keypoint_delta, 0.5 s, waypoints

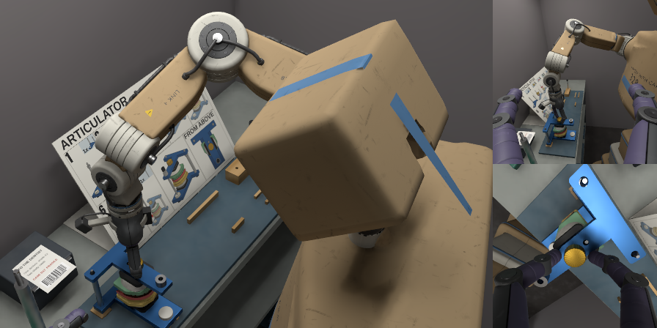R -199 914 712, 0 100 -1, -22 1 97, 32, tips 0 -24 145, 0 24 147. L -243 562 393, 44 7 90, 90 2 -44, 126, tips 0 75 146, 0 -74 147. Base. Camera 1065, 0 68 73, 100 -1 0

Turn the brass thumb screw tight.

R500500500516500519483500481t500508501i500498499 L500500500 B500500500
